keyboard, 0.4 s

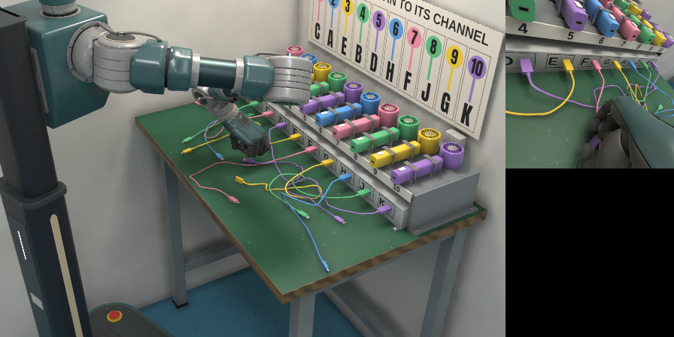R -8 873 1397, -3 99 16, 95 8 -31, 11, tips 18 28 106, 17 66 108, 7 44 74, -10 40 66, -21 39 60. Base. Camera 892, 0 55 83, 100 0 0

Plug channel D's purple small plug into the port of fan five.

> r3 s4 q15 l1
